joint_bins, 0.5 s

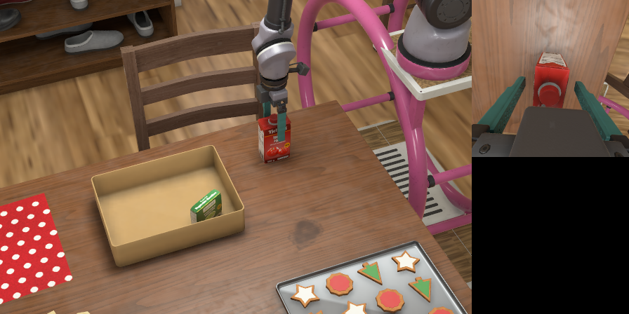R joints 99 42 2 131 -14 9 0, 169 -501 106, 0 0 -100, -100 -3 0, 80. Camera 1558 -1057 1454, -68 22 -70, 34 94 -3

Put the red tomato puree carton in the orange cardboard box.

125 142 124 124 131 115 132 254
